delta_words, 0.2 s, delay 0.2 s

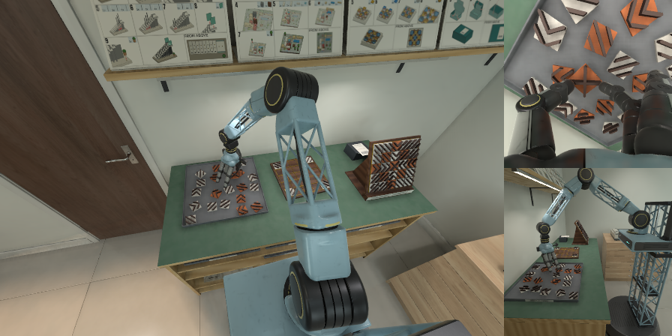R -111 837 748, 0 100 0, -59 0 -81, 44, tips 0 -37 176, 30 108 170, 0 30 178, -30 108 170. Base. Head -14 47. Camera 920, 0 73 68, 100 0 0

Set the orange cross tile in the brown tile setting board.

R right 91 up 17 away 6 ccw 1 close 15t500509498i500495503m500487496r500495503 B500500500
